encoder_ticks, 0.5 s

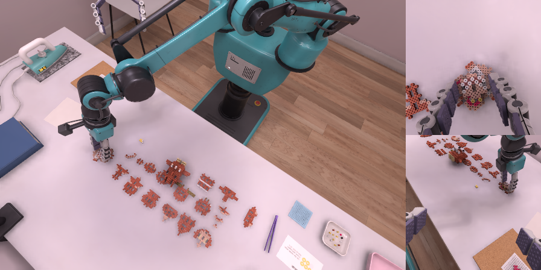R joints 44 15 138 53 91 91, 464 -316 228, 54 59 -60, 72 -69 -3, 116. L joints -27 73 111 -7 69 18, 786 -182 30, 37 -7 -93, -18 -98 0, 44. Torso joints 78. Camera 784 190 651, -38 -19 -91, -58 81 7
2553,2215,3620,2654,3085,3081,116,1736,2877,3316,1970,2831,2254,44,78

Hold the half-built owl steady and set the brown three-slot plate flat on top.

2554,2215,3620,2654,3085,3081,116,1737,2879,3315,1970,2831,2253,57,78
